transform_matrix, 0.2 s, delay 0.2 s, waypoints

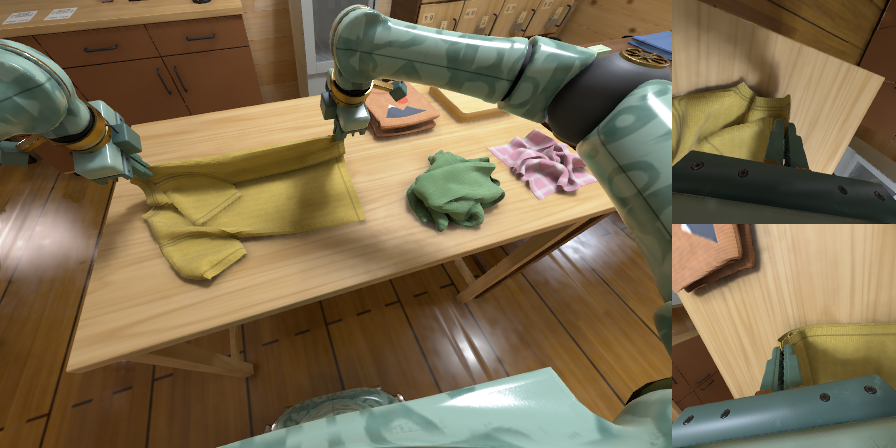R 659 -107 80, 38 6 -92, -92 -11 -38, 4. L 615 282 83, 38 4 -92, 91 12 39, 4. Base. Head -11 56. Camera 205 -13 412, 55 -11 -83, -19 -98 0
right matrix: 0.122 -0.917 0.380 0.659 -0.992 -0.108 0.057 -0.107 -0.011 -0.384 -0.923 0.080; gripper: 0.004
left matrix: -0.123 0.915 0.385 0.615 0.992 0.116 0.042 0.282 -0.006 0.387 -0.922 0.083; gripper: 0.004
base: 0.000 0.000 0.000
head: -0.190 0.973

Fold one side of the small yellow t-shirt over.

right matrix: 0.121 -0.917 0.380 0.700 -0.993 -0.106 0.060 -0.105 -0.014 -0.384 -0.923 0.040; gripper: 0.002
left matrix: -0.123 0.916 0.382 0.656 0.992 0.116 0.041 0.285 -0.007 0.384 -0.923 0.043; gripper: 0.001
